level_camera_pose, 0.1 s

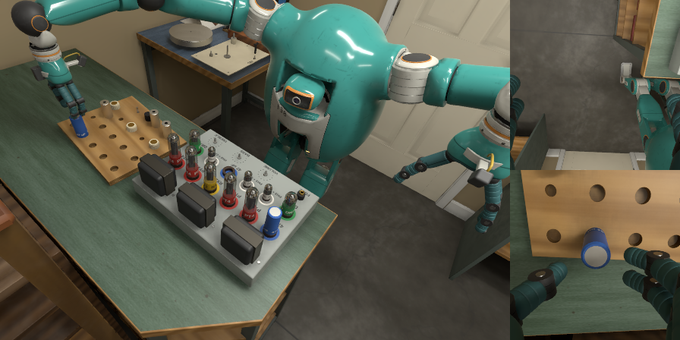R -464 532 686, 1 100 -1, 79 -2 -61, 50, tips 0 -34 146, 12 34 147, -12 33 146. L 375 377 319, 0 100 0, -79 0 61, 126, tips 0 75 145, 12 -74 147, -12 -74 147. Base. Camera 650, 8 73 68, 99 -11 0
R384633421501600499579498439050t500500500i500500500m500500500 L594594330500600500421500561126t500500500i500500500m500500500 B500500500

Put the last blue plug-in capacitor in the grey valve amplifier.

R384635422501600499579499439050
